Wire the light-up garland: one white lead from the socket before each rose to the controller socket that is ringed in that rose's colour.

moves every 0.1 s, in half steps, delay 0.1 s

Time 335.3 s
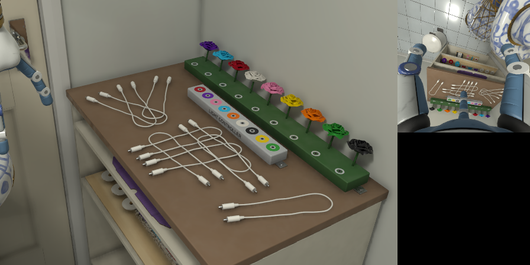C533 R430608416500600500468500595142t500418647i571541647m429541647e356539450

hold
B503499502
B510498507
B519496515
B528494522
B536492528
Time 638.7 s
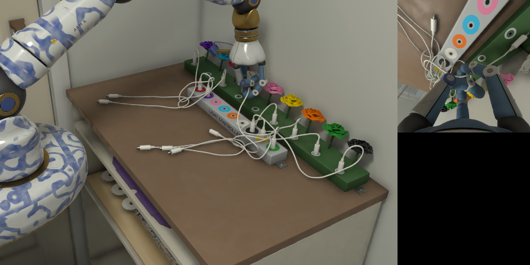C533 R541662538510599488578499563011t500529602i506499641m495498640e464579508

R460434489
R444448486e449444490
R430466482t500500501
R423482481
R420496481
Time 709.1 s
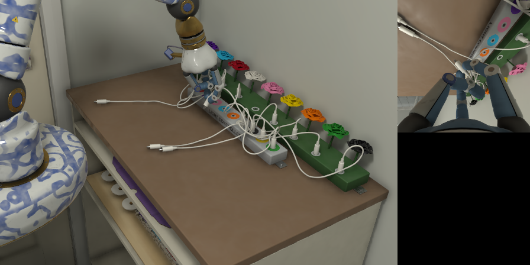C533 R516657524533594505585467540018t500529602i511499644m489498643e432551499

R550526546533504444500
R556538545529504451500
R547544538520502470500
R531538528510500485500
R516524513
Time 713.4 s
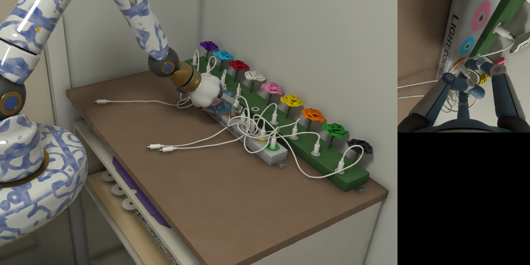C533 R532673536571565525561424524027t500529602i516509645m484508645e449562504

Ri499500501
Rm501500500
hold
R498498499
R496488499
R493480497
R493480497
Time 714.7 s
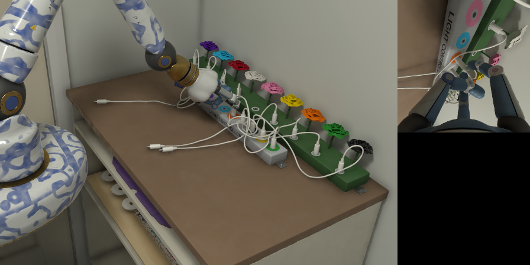C533 R530669535571565525561424524026t500528602i515509647m485509646e445559502

Ri481489488m519489488
Ri481489488m519489488
Ri482490486m518490486
Ri480493486m519493486
Ri480495486
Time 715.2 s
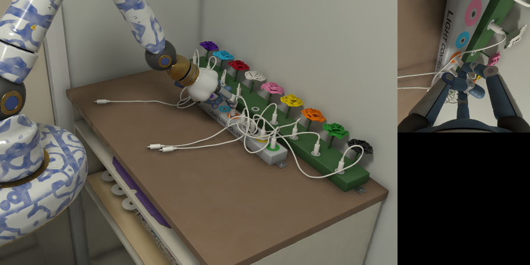C533 R530669536572565525561424524013t500529602i508501643m493501643e445559502

Rm519495486
Rt500500499
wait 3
R500508500
R500512500
R500516500
R500518500
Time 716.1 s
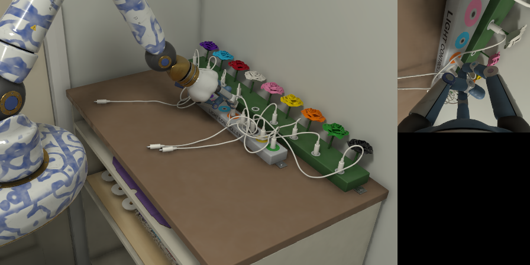C533 R530669536572565526560424524013t500528601i507501643m493501643e446559503

R500520500
R500520500
R498522499
R498524499i481492486m519491485
Rm519491485
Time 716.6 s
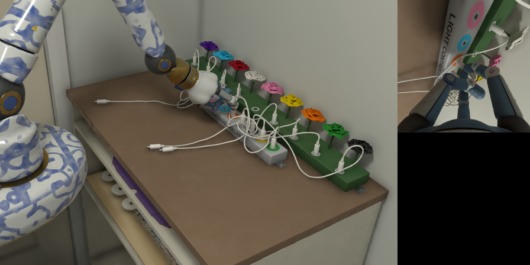C533 R530671536572564526560423523014t500528601i507504643m493504643e447560503

Rt500500501
R503520500
hold
Ri497499496m503498496
Ri509506499m491506499
Ri509505499m491505499
Rt500500499i510503498m490504498
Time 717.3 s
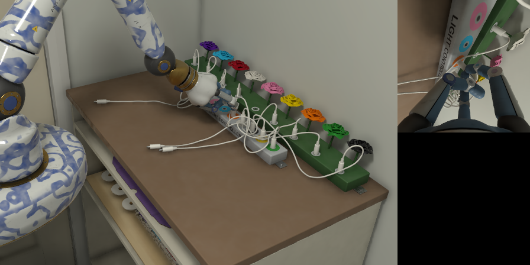C533 R530671536572564526560423523018t500528602i508508642m492507642e447561504

Ri511503500m492503500
Ri503500503m498500503
Ri496497503m504497503
Rt500500501i492496503m506496503
Ri496498503m503498503
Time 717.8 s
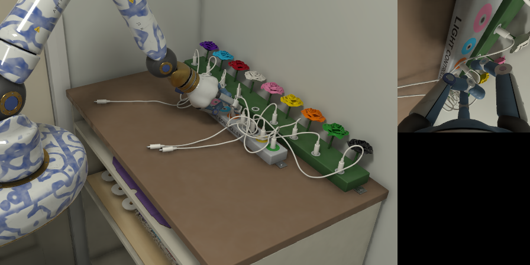C533 R530673536571565525561424524032t500528601i519511643m482511643e448562504

Rt500500501m501499503
hold
hold
R494492498
R487482494
R481474492
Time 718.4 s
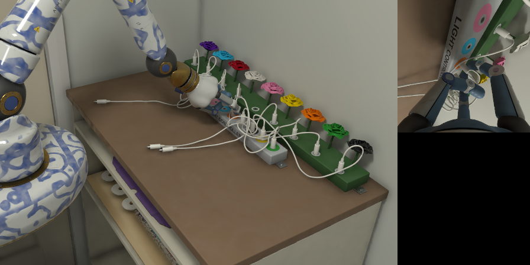C533 R530673536571565525561424524027t500529602i515509646m485509647e448561504

R479470491
R476460488498500509500
R474454481494500521500
R470454470487500541500
R468462464483502559500
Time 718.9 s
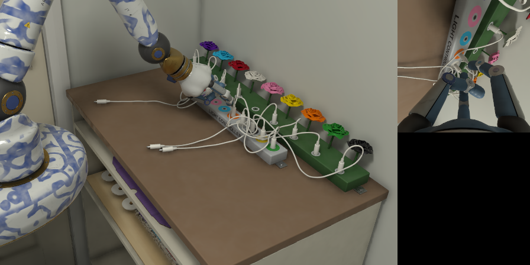C533 R525665533569568525564427525026t500528602i515509646m485509647e440553498

R467474461480502569500
R473484460478504572500
R479494460476504574500
R479500460475504572500
R479506460475504572500
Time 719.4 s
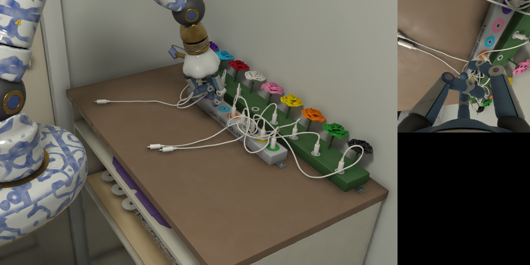C533 R515659524523597511592474530027t500529602i515509646m485509647e439552496

R477512461475504572500
R476522463475504572500
R473532460476502571500
R464552458476502568500
R459570459478502562500
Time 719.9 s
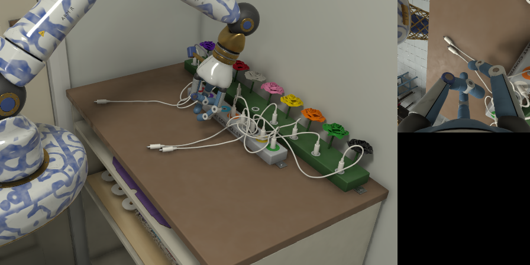C533 R506663513456589490585545525027t500529602i515509646m485509647e462572502

R463568473484502541500
R474552484494502521500
R485528493
hold
R500502500
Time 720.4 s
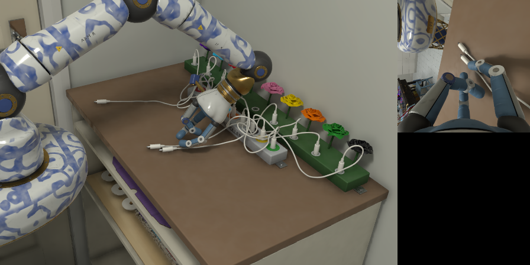C533 R498675506430569482567572518026t500528602i515509646m485509647e474589504

hold
R498500499
R491498498
R481498495
R475500493498498499500
R476502491
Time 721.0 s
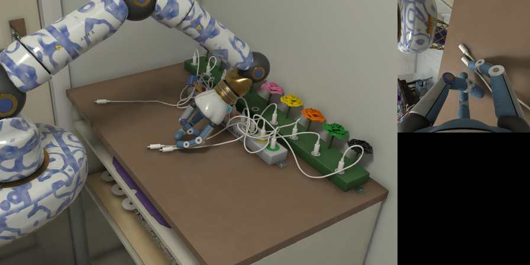C533 R496676506430569482567572518026t500528602i515509646m485509647e473587504

R483510492
R492518494
R499524494
R503524493
R502520494
